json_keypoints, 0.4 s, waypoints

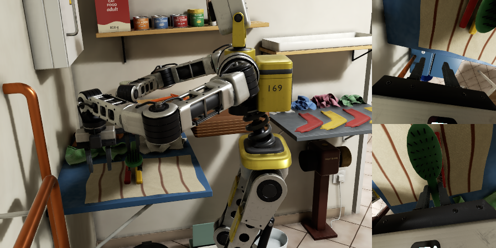R 425 37 82, 0 -1 -100, 98 22 0, 21. L 474 265 120, 0 0 -100, -97 -24 0, 43. Base. Camera 106 1279 588, 9 -94 -31, -100 -8 -5
{"right": {"points": [425.7, 37.2, 201.6, 405.0, 32.1, 81.7, 445.5, 41.0, 81.6]}, "left": {"points": [474.5, 264.8, 239.7, 443.4, 257.1, 119.8, 505.0, 272.3, 119.7]}, "base": [0.0, 0.0, 0.000]}

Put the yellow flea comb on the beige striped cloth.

{"right": {"points": [424.7, 68.2, 187.6, 408.8, 64.8, 67.6, 440.4, 72.4, 67.6]}, "left": {"points": [483.0, 277.3, 241.7, 452.4, 269.8, 121.7, 514.0, 285.1, 121.8]}}
